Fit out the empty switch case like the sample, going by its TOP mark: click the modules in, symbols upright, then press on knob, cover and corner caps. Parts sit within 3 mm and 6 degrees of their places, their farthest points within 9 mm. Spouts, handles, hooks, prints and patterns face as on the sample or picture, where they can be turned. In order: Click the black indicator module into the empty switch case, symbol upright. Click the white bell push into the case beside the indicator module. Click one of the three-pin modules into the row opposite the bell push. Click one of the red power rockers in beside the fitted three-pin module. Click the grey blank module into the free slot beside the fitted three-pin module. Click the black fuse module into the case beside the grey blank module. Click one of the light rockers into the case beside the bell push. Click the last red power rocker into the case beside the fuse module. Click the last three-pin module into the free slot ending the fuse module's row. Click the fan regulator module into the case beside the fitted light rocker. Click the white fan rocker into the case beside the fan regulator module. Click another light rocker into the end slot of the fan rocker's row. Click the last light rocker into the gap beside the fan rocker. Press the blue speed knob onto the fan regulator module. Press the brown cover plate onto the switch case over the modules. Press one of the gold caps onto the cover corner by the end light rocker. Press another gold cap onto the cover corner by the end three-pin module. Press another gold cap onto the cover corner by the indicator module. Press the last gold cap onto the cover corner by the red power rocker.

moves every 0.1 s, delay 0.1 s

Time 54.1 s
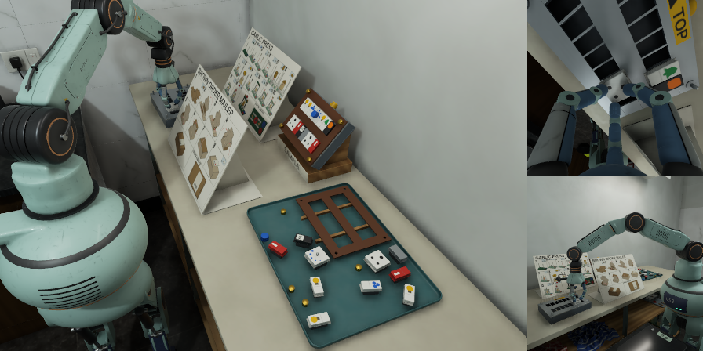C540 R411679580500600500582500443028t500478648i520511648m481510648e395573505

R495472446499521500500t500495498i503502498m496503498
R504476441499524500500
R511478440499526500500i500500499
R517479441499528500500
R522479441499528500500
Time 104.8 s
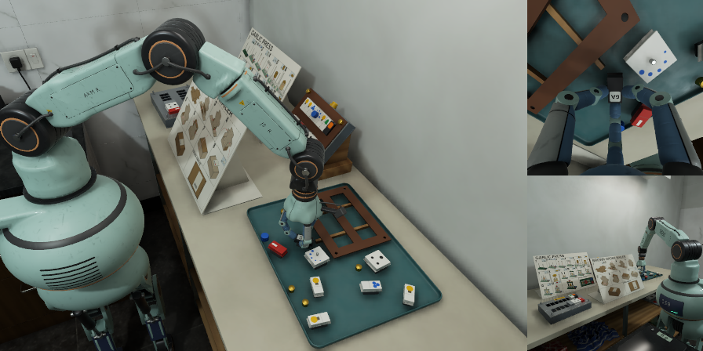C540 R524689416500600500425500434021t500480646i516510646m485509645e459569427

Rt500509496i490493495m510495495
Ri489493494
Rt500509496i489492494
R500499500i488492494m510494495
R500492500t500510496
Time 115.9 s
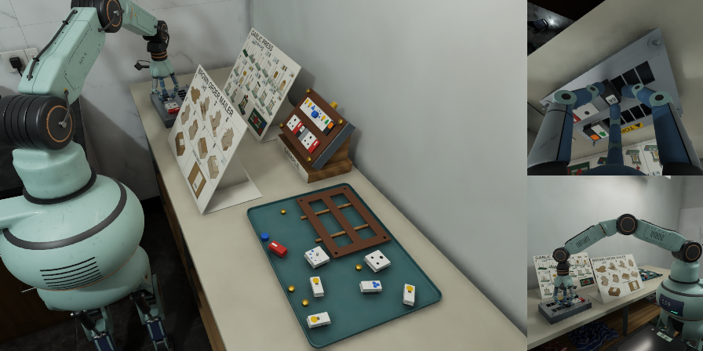C540 R405681597500600500556500583029t500475648i517510646m480511648e389579520

R501489500
R501487501
R501493501
R501499501
hold
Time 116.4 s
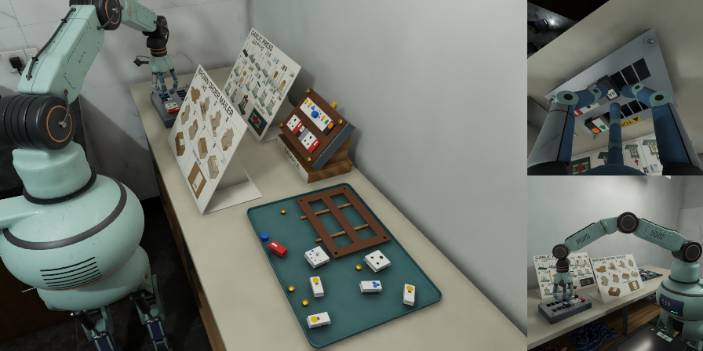C540 R405677597500600500556500583024t500480647i517510646m482510647e389577519

R500502500
R500506500
R500509500
R500510500
R500509500
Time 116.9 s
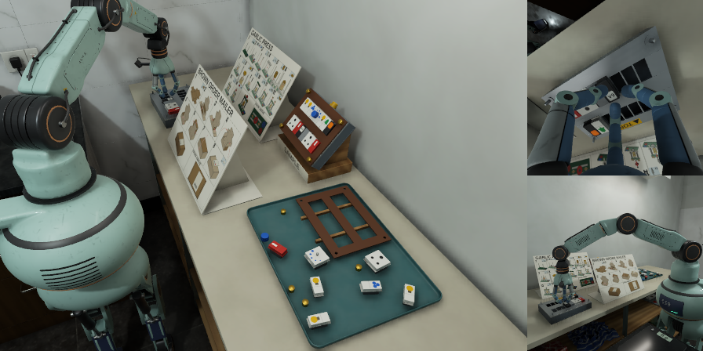C540 R405679597500600500556500583024t500480647i517510646m482510647e390578520

R500506500
R500505500
R500507500
R500510500
R500513500
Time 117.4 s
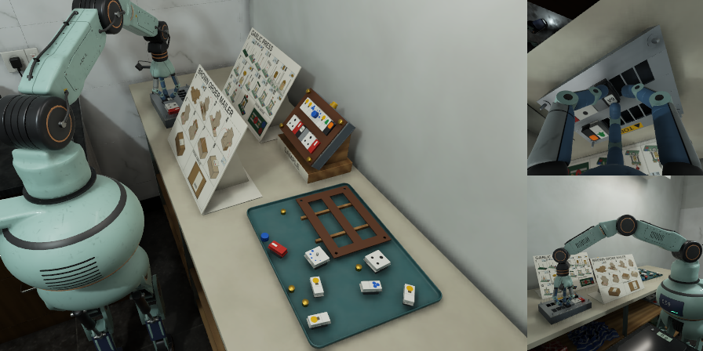C540 R405682597500600500556500583024t500480646i517510646m482510646e390580520

R500514500
hold
Rm501499501
hold
Rt500500502m501499502
R500509500
R500501500
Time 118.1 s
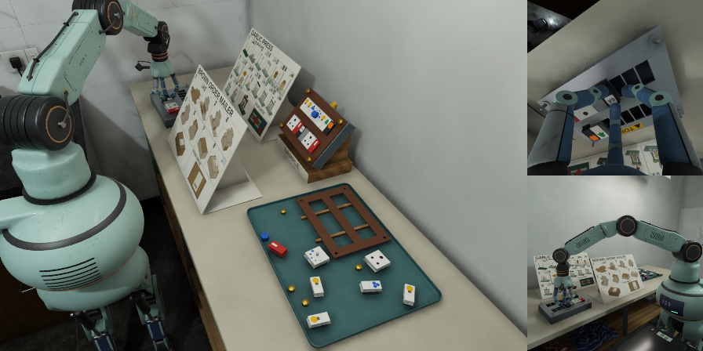C540 R405682597501600500556500583024t500480646i517510646m482511646e390580521

R500490491501502501500m501498501
R500477475501506501500
R503468457500509500500t500492500i507504501m493503500
R507470446500512500500t500492499i507504500m493505499
R512473441500515500500
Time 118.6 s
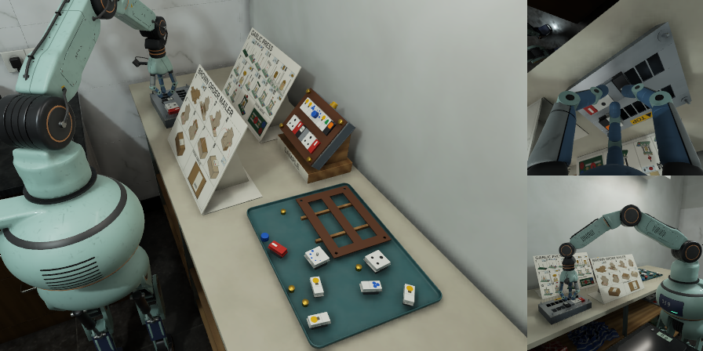C540 R406674587500600501562500579025t500479648i518510647m482510647e389565514

R515475440499516500500
R517477440499517500500m498501500
R518478439499519500500
R520480440498520500500
R522481440498521501500
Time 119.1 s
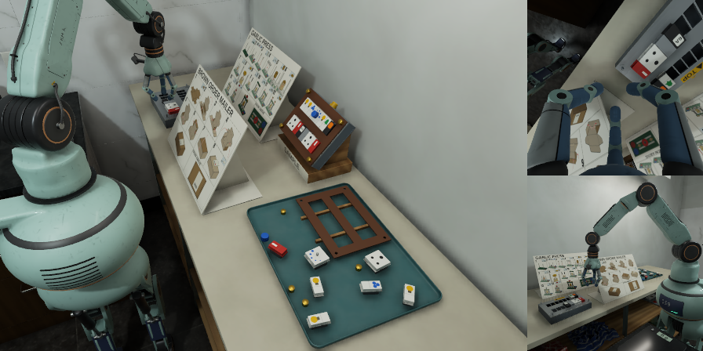C540 R413660555500600502583499556039t500472647i524514646m476514647e390539492

R523483440499522501500
R524484440499523500500
R525486439499524500500
R526488440499524500500
R527489441498524500500
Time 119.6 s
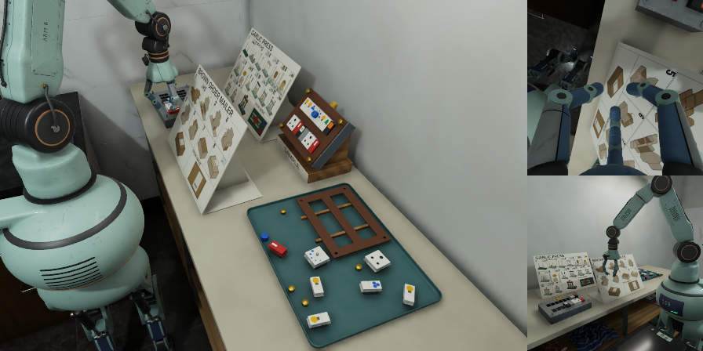C540 R425651522500600502598500518039t500472647i524514646m476514647e391526470

R528491440498525500500
R529492441499526500500
R529494441499526500500
R530495441498526500500
R531497442498526500500
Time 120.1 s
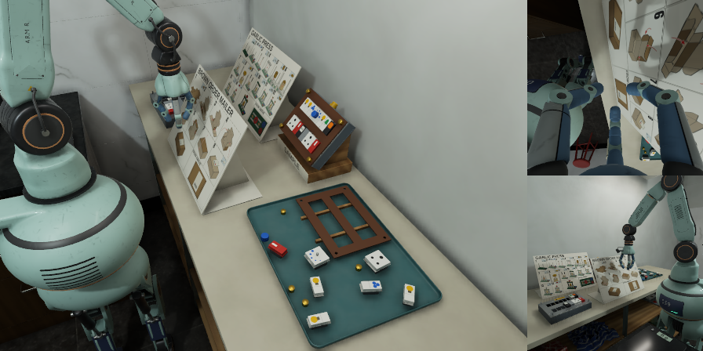C540 R440646490499600502596501472039t500472647i524514646m476514647e390520454

R533498442499527499500
R533500442499526499500
R534501441499526500500
R534503442498526500500
R536504443498526500500
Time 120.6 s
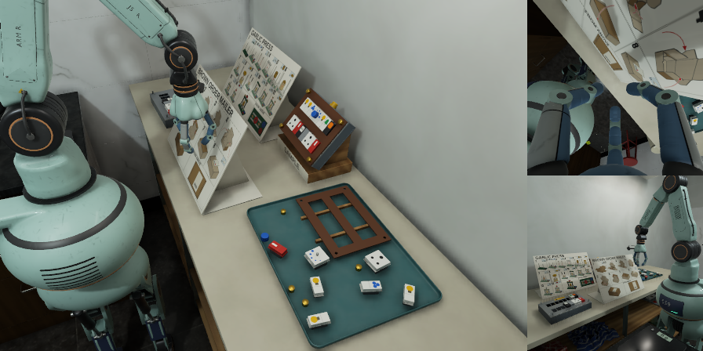C540 R456645458499600502572502430039t500472647i524514646m476514647e396520446

R536506444499525500500
R536508443499524499500
R536509443499524499500
R537510444499523500500
R538512445498522500500
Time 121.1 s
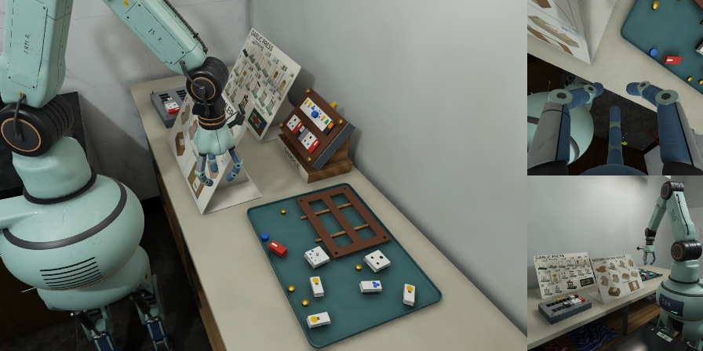C540 R475649428500600502533502406039t500472647i524514646m476514647e412525436

R538515445498521500500
R538516446499520499500
R539518446499519499500
R539519447499518500500
R540522448499516500500
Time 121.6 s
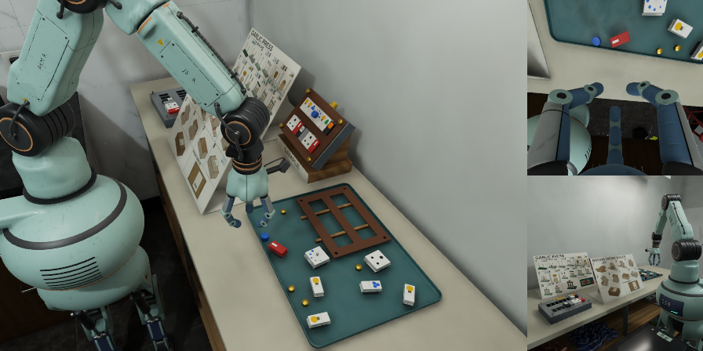C540 R494657398500600501495501400039t500472647i524514646m476514647e431537420

R540524449499515499500
R540526450499513499500
R540527452500510499500
R538528456500506499500
R534528462499503499500
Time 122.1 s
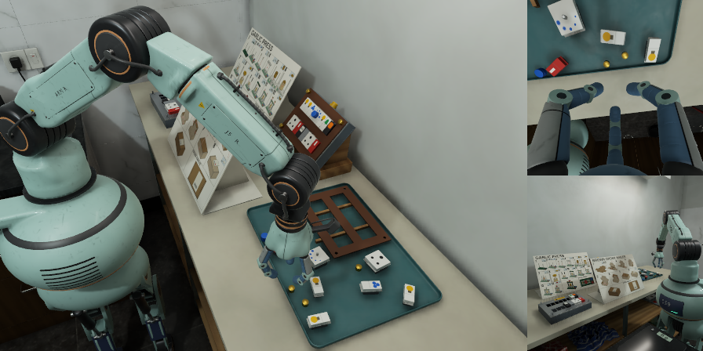C540 R514670372499600501470501405039t500472647i524514646m476514647e448560403

R527524472
R519517482
R511510490
R505505496
hold
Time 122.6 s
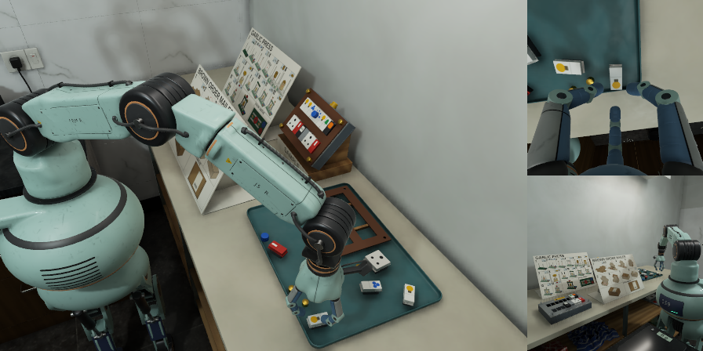C540 R527680358500600501467500406039t500472647i524514646m476514647e456582395

hold
hold
hold
R500503500500499500500
R500507500
R501512500500498500500
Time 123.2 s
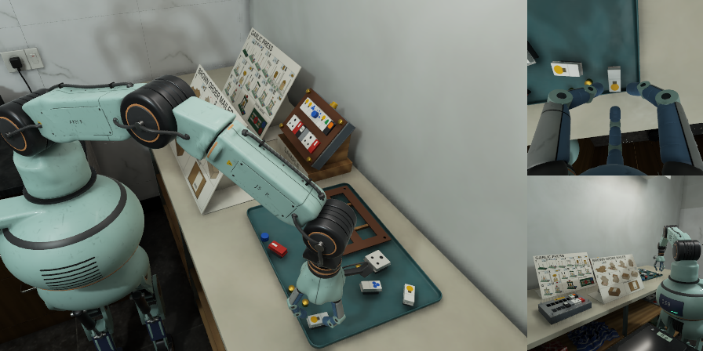C540 R527681358500600500468500405039t500472647i524514646m476514647e456583395

R501514501500498500500
R501514501
R501513500500499500500
R500509500
R500506500
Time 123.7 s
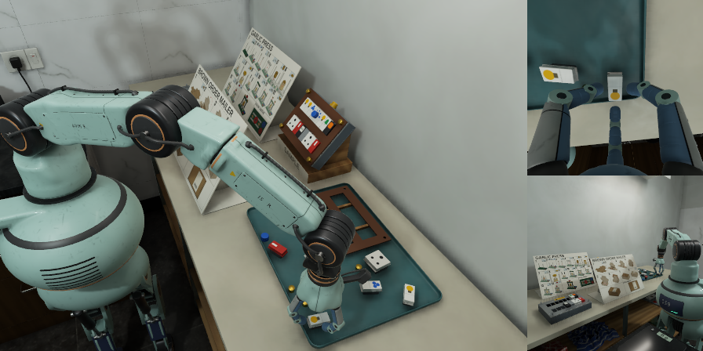C540 R527688358500600500470500405039t500472647i524514646m476514647e457587394

hold
hold
Rt500506500i495497500m505497500
Rt500503500i499499500m502499500
Rt500506498i493496497m508495497
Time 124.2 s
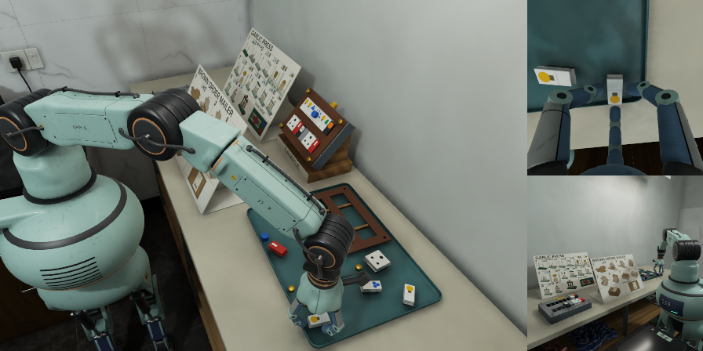C540 R527689358500600500470500405038t500473647i523513646m476514647e457588394

Rt500505500i496498500m504497500
hold
Rm502499501
Rt500498500i497498500m504498500
Rt500504498i496497498m505497498
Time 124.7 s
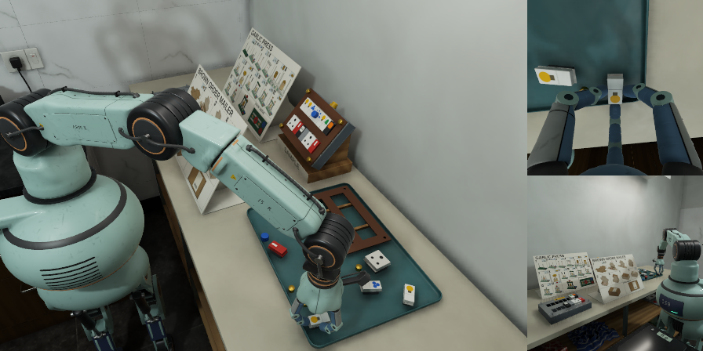C540 R527689358500600500470500405025t500479647i518511646m482510647e457588394

Rt500509496i490494495m510494495
R500501500t500514494i486492492m514492492
Ri486492492
hold
Ri487491493
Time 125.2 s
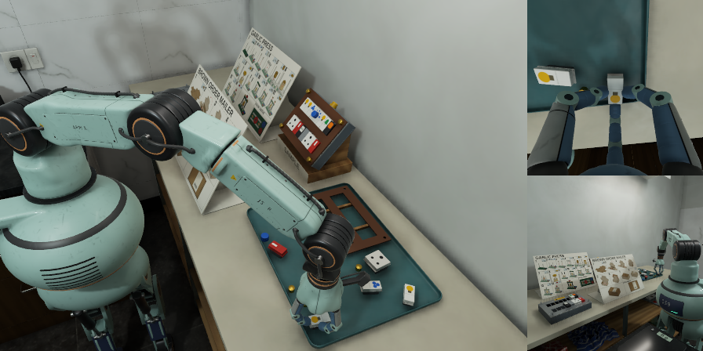C540 R527690358500600500470500405021t500481646i516510645m485509646e457588394

hold
hold
R500491500
R500481503
R500474516500496500500
R500471532500492500500
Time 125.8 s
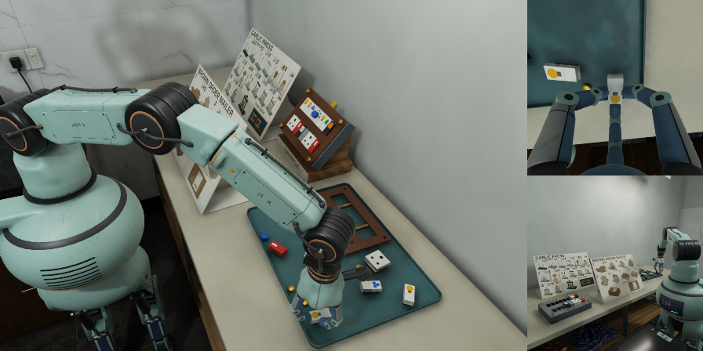C540 R527684359500600500471500404021t500481646i516510645m485509645e457586395

R498474549500488500500
R496478559500485500500
R494480562500483500500i488490493m512492493
R493480563500481501500t500513494i486489492m514491492
R491481563500479501500
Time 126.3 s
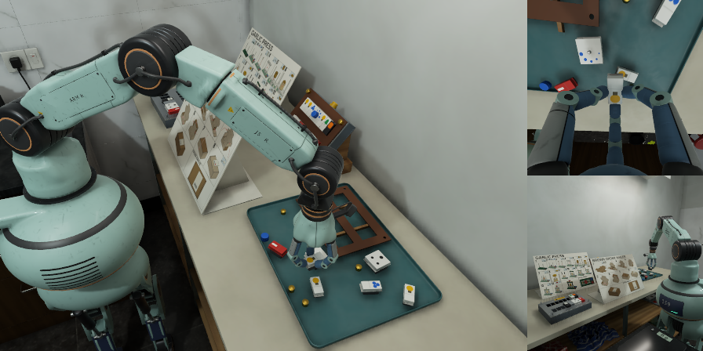C540 R526671388501600500497500400021t500481646i516510645m485509645e454566410

R490482564500478501500
R490482563501477500500
R489482563501475501500
R488483563501474501500
R488483563501473501500
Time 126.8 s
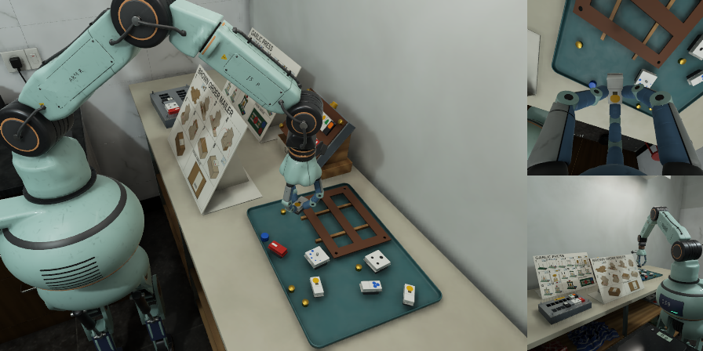C540 R521661422500600499540499408020t500481646i516509645m485508645e448552430

R487484563501472500500
R486484563500472500500
R485485562500472501500
R484486562501471501500
R484487563501470501500
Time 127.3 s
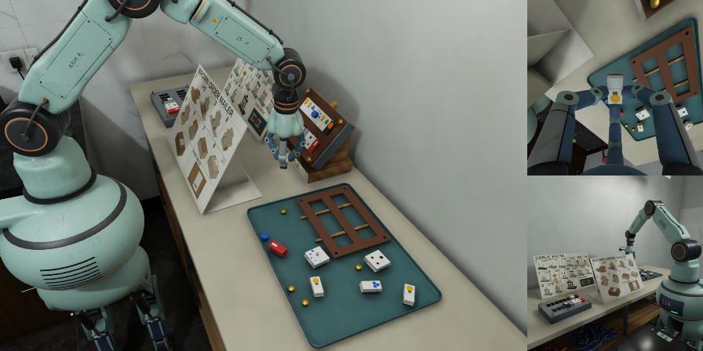C540 R514653457500600499581500441020t500481646i516509645m485508645e440545447

R483487563501470501500
R482488562501470501500
R481488562501470500500i486488492m513491493
R480490561501470500500
R479491561501470501500
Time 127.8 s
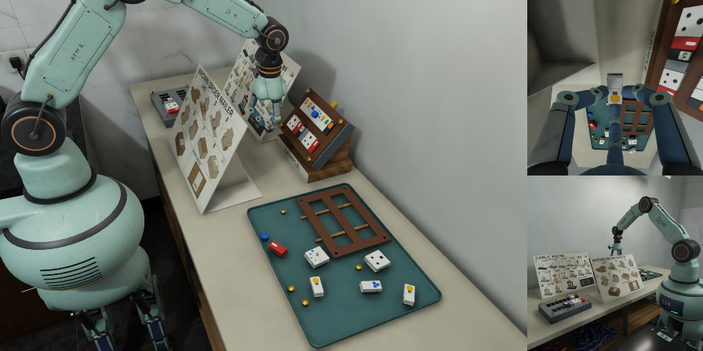C540 R504646491500600499600500495020t500481646i516509645m485508645e433543462

R478492562501470501500
R477493562501471501500
R476495561501471501500t500509496i491492494m507494496
R474497561501471501500t500511495i489491493m509493495
R473499560501472500500t500510496i490491494m508494496
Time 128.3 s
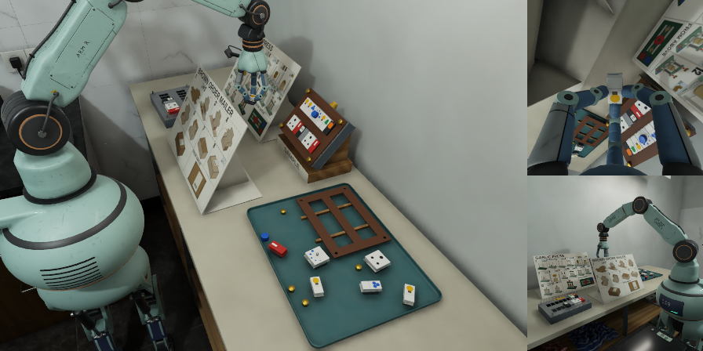C540 R492643525498600499587502549021t500481646i517509645m485508645e427546476

R472500559501473500500t500510496i491492495m507495496
R470502558501474500500
R468505557501476501500i490491494m508494495
R466508555501477501500i491492495m507494496
R464512554501477500500t500511495i489491494m509493495
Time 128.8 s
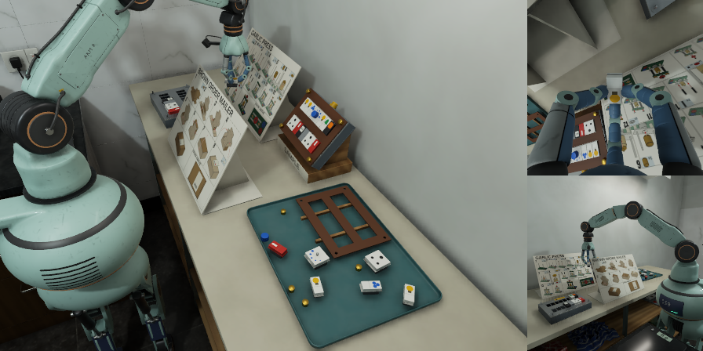C540 R476644557498600499554502584021t500480646i517509645m485508645e422555492

R462516551501478500500i490491494m508494496
R460519548501480501500
R458524544501482501500t500510496i491492495m507495497
R457529538501484500500t501511495i490491494m508494496
R455535531501487500500t501512495i489490494m510493495
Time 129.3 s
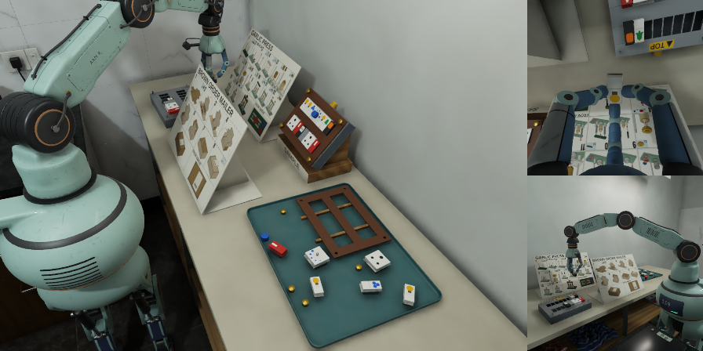C540 R454655583498600499519502598021t500480646i517509645m485508646e415571508

R454538525501490500500t501511495i490491494m508494495
R460537517t501512495i489490494m510493495
R466534510t501514494i487489492m511492494
R476526504t501514493i486489491m512492493
R485517501t501512494i489490493m509493495
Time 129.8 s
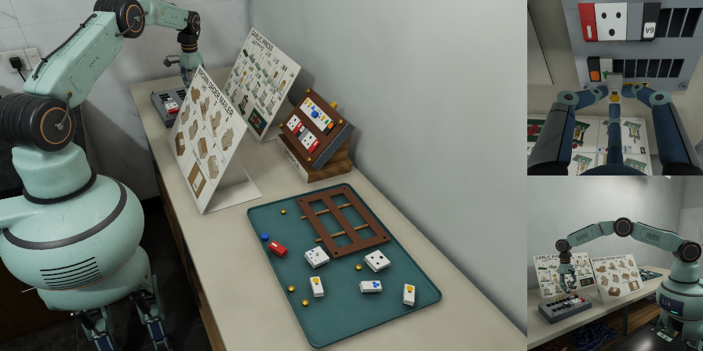C540 R432674593499600499507501600020t500481646i517509645m485508645e405581517

R492508500t501511495i490491494m507495496
Ri491492495m506495497
hold
R501500500
hold
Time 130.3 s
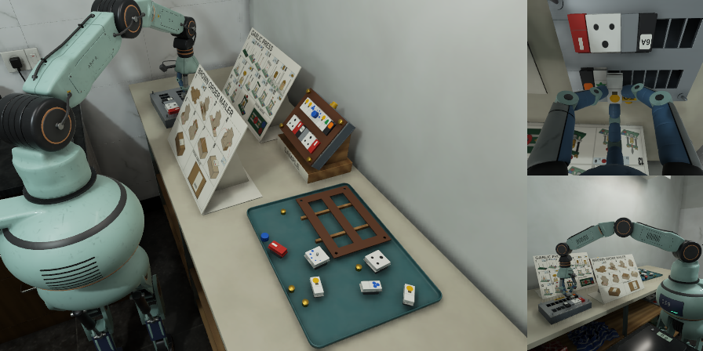C540 R429677593498600499507501600021t500481646i516509645m484508646e403581518

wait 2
R500501500
R500502500499499500500
R501504500498499499500
R501506500498500498500
R500508499
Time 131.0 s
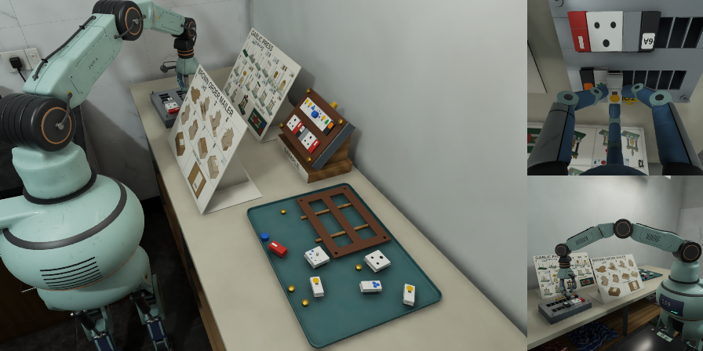C540 R430678593499600497506503600021t500481646i516509645m484508646e403583518

R500509499
R500507500
R500504500
R500502500
hold
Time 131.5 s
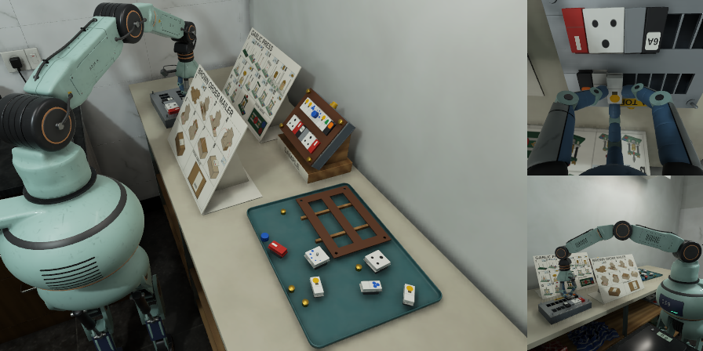C540 R430682593500600497507503600021t500481646i516509645m484508646e403585519

Rt501512495i490490494
Rt501513494i489489493m509494495
Rt501510496i491491495m507495496
Rt500503499i497497499m502498499
Rt500499500i501501500m499501500
Rt500497500i503502500m497502500
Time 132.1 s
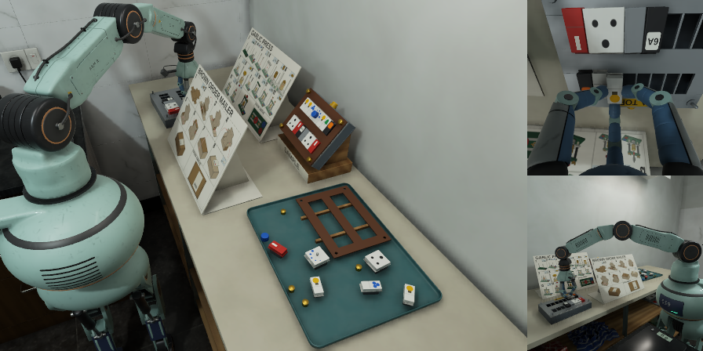C540 R430682593500600497507503600022t500480646i517509646m484508646e403586519

Rt500496500i504502500m496502500
hold
Rm497502500
Rt500499500
R500498500t500499500i501501500m498502500
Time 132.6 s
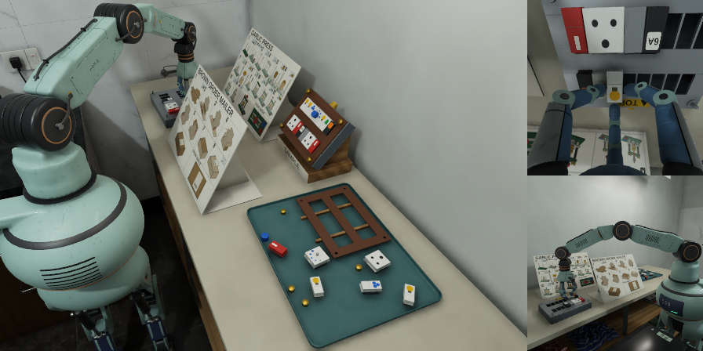C540 R430682593500600497507503600031t500476646i521511646m480511646e403586519

R500490500t500499500m498501501
R499483500500502500500t500499500i501501501m499501501
R497486501501514500500m499501501
R494495501501527500500t500503500i498499500m503499500
R492499502501534500500t500509497i489494495m511494495
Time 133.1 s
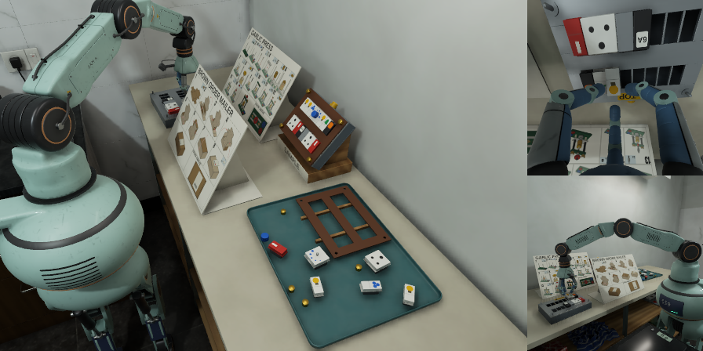C540 R429677593500600498521502598035t500475646i522512647m478513647e402582518

R492500502502533500500t500504500i496498500m504498500
R495500502501520500500t500504499i494497498m506496498
R498501500500507500500t500515494i482490490m518489490
R500501500t500504499i495497498m506497498
R500501500t500513494i485491491m515491491
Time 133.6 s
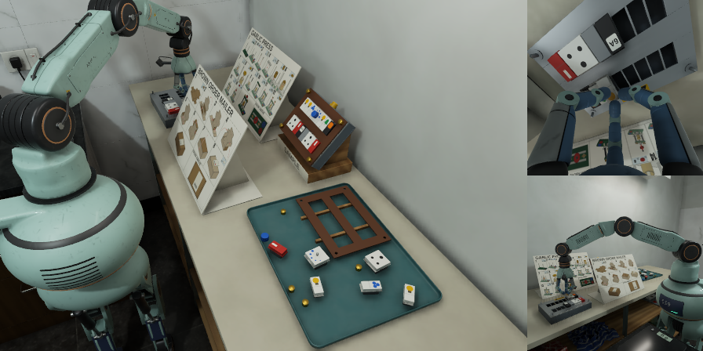C540 R426677594500600500556501583003t500488642i507504641m493504641e401580518

R500504500t500491504i511507506m489507506
R500508500t500491504
R500510500
R500510500i505503503
R500509500
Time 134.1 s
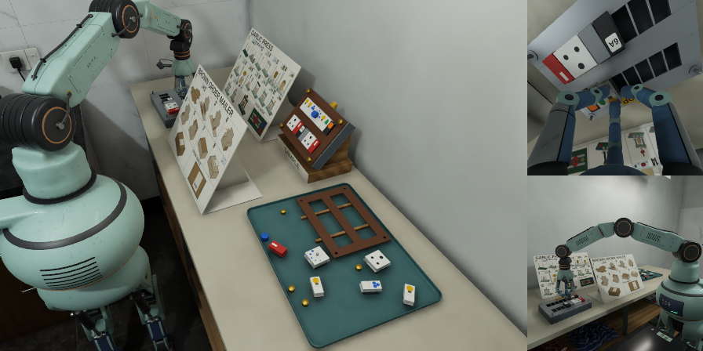C540 R426680594500600500555500583019t500482645i516510646m486508645e401582518

R500508500t500497501m496503502
R500509500t500497502m496503503
R500512500m495504503
R500514500t500496502
R501516500t500496502m494505504
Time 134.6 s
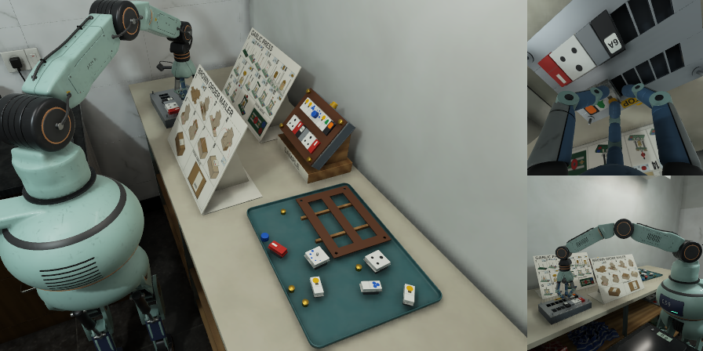C540 R426682594500600500555500583021t500482646i517510647m485508645e401583519

R500513500
R500513500t500495503m493505504
Rt500494503m493505504
Rm492506504
R500512500t500493504
R500504500m491506505
R503494500500501500500t500492504m491507505
R514480499500506500500m491506504
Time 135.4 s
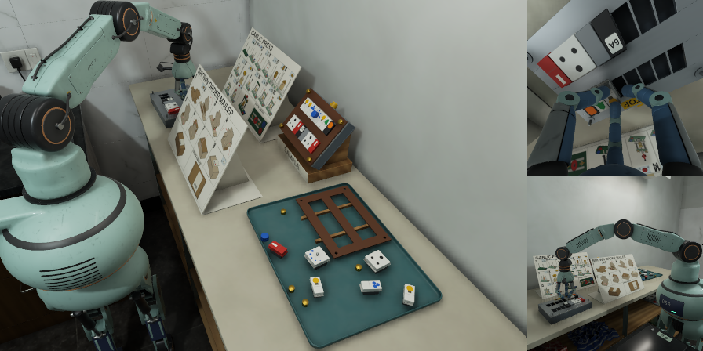C540 R426682594500600499555501583021t500482646i517510647m484509646e401584519

R529468496501511500500t500494500i504502500m492505501
R544468488501517500500t500496498i507504500m497501498
R553477480500522500500m499499497
R556483473499526500500m501499498
R554487467499528500500t500500499m501499499
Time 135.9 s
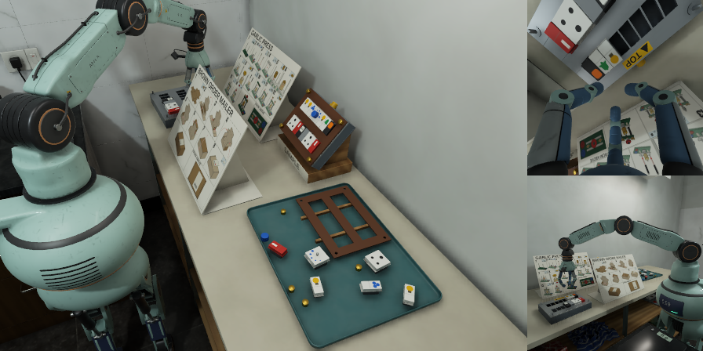C540 R444669589500600500574500567039t500472647i523513647m475515648e409578514

R552490461500531500500
R550491458500532499500
R547493455499534499500
R544494453499536500500
R541495451500537500500
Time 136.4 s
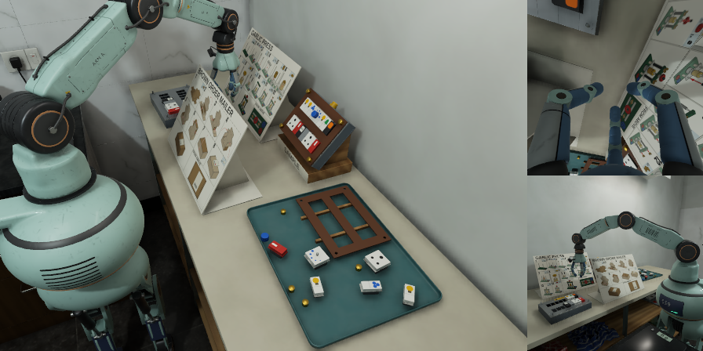C540 R471663568500600500599500514040t500472646i524514647m476514647e422569503

R538496449500537500500
R535497449499536500500
R533498450499536500500
R531498449499537499500
R529498448499537499500
